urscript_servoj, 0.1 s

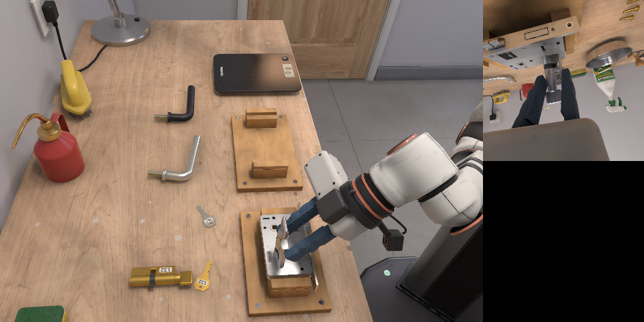R joints 10 -3 103 -27 -78 35, 496 -293 107, 54 -40 -74, 61 79 2, 32. Torso joints 879. Camera 788 -169 616, -54 -42 -73, -65 76 4
servoj([0.1731, -0.0490, 1.8063, -0.4663, -1.3655, 0.6045])
rq_move(169)
set_torso([0.879])

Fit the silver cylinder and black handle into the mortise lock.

servoj([0.1664, -0.0501, 1.7945, -0.4699, -1.3480, 0.6119])
rq_move(255)
